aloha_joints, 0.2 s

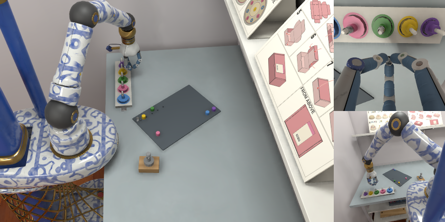R joints -64 40 -4 93 3 48 -1, 300 445 87, 0 0 -100, 49 87 0, 7, tips 0 -12 146, 9 5 146, -11 6 146. Torso joints 554. Base. Camera 337 -819 1220, 7 65 -76, 99 -10 0
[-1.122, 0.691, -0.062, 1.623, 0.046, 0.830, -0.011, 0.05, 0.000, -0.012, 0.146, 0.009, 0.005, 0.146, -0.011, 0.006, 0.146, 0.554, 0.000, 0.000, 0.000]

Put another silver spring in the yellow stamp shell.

[-1.191, 0.709, -0.055, 1.570, 0.045, 0.863, 0.065, 0.00, 0.000, -0.006, 0.143, 0.001, 0.001, 0.142, -0.004, 0.002, 0.142, 0.554, 0.000, 0.000, 0.000]
